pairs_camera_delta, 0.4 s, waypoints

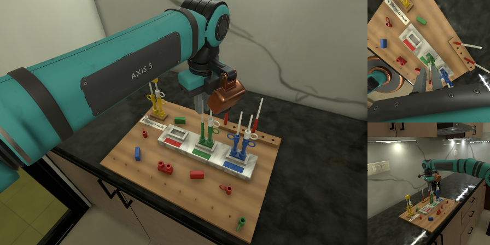R 51 -41 574, 6 69 72, 84 -43 34, 14. Camera 587, -6 -69 -72

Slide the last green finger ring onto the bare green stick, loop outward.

position x=-4 y=-56 z=-64 rotation rx=+0.1 ry=+1.0 rz=+1.1
